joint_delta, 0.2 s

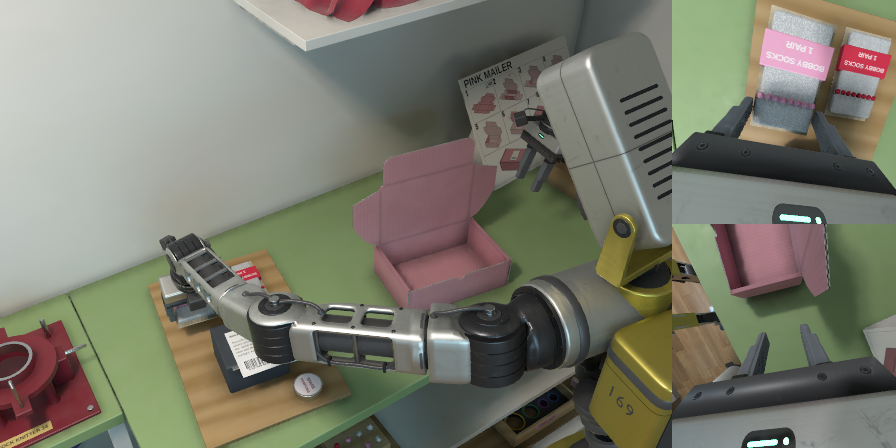R joints 92 43 -88 73 -74 84 -60, 540 -217 188, 0 31 -95, 100 0 0, 44. L joints 77 56 -85 44 -86 61 -14, 568 539 73, 33 0 -95, 1 -100 0, 83. Torso joints 408. Base. Camera -439 636 1060, 72 -29 -63, -39 -92 -2

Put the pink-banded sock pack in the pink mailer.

R502500501500501502500500 L574530458562499541536490 T498 B500500500
